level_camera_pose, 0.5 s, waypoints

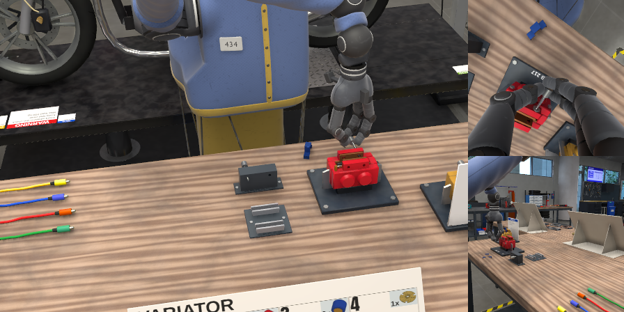R 231 933 1328, -1 100 0, 82 0 58, 1, tips 0 -13 176, 15 3 175, -15 18 179. Camera 1034, -3 59 81, 100 6 0
R558733582499600500582500558001t500500500i500500500m500500500

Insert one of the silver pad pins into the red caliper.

R557733588500600500587500549021t500490500i500516503m500505499
